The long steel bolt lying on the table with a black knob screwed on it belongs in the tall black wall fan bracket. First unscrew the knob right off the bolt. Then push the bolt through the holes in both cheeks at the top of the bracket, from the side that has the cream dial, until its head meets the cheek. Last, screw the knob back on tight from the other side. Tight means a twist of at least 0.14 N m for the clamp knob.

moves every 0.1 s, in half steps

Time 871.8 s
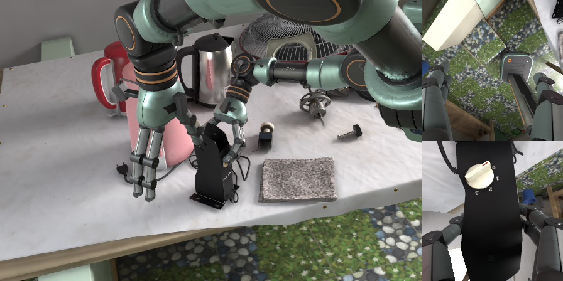C536 R482718534458564436583500444067t500458645i512541647m488542647e574661532 L470636424500600500553500585126t500575645i512426647m488426647e517542370

R503502499
R503504502
R503504502
R504494500
R504494500
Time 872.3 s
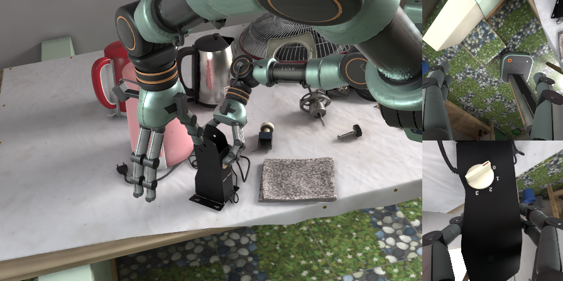C536 R482718534458564436583500444067t500458645i512541647m488542647e574660533 L470636424500600500553500585126t500575645i512426647m488426647e517542370

hold
hold
hold
hold
R503498499t500528494i500476496m500476496
